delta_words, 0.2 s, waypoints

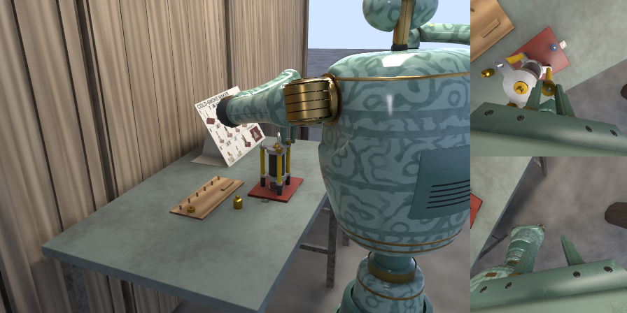R 597 321 1432, 0 100 -1, 89 0 45, 48. L 173 468 1374, 0 100 0, 95 0 32, 25. Base. Camera 654, -1 36 93, 100 4 0

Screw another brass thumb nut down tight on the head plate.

R right 0 L right 1 cw 27 close 25 B500500500
